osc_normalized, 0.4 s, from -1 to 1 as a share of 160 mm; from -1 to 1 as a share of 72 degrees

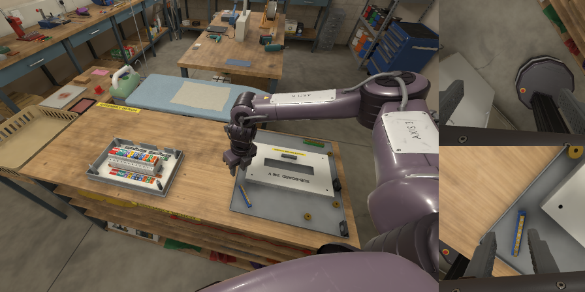R 479 -233 1001, 1 0 -100, 21 -98 0, 36. L 367 431 1220, 0 0 -100, 22 -98 0, 110. Base. Head -21 49. Camera 128 -27 1597, 62 -23 -75, -35 -94 0

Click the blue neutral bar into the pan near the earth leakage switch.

[-0.161, -0.110, -0.252, 0.003, -0.002, -0.169, 0.35, 0.002, -0.002, 0.000, 0.000, 0.000, 0.000, -1.00, 0.000, 0.000, 0.000, 0.000, 0.000]
